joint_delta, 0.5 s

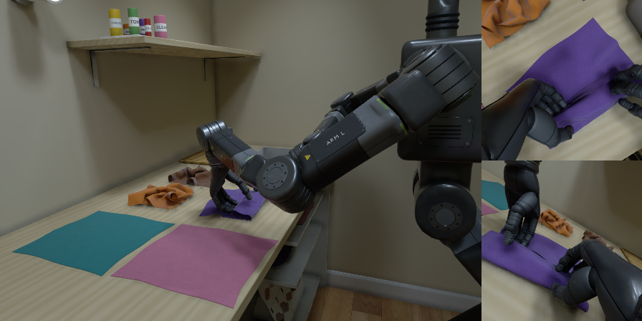R joints 68 41 -103 119 -3 -61 105, 456 -63 833, 30 26 -92, 93 10 34, 24, tips 15 28 124, 21 63 125, 4 70 126, -12 64 121, -28 63 109. L joints 51 12 -41 73 53 -100 44, 477 50 832, -66 -26 -71, -74 8 66, 34, tips 15 -22 124, 21 -71 126, 4 -70 125, -12 -71 122, -28 -74 109. Torso joints 295. Base. Camera 78 939 1191, 40 -89 -24, -91 -41 -2

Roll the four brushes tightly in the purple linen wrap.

R501499501500503499499536t500482501i500521501m500513500r500521500l500524500 L506498502496502495499538t500516500i500485500m500470499r500470498l500485500 B500500500
